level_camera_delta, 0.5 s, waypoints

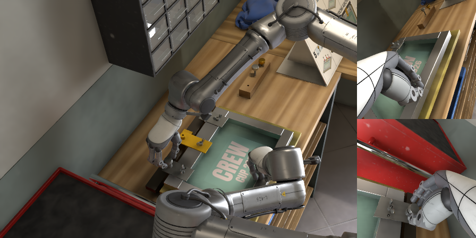R -142 1023 801, 0 100 0, -77 0 -64, 24, tips 15 31 134, 26 71 135, 7 71 135, -11 43 71. L 136 1049 734, 0 100 1, 36 1 -93, 0, tips 18 -46 132, 24 -57 134, 6 -58 134, -11 -61 131. Base. Camera 1926, -8 73 68, 99 11 0

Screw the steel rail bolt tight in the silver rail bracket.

R499501501500535500479t502513496i499493499m500492498r500500498 L499510499500499500500t499501501i500499501m500499501r500499500 B500500500
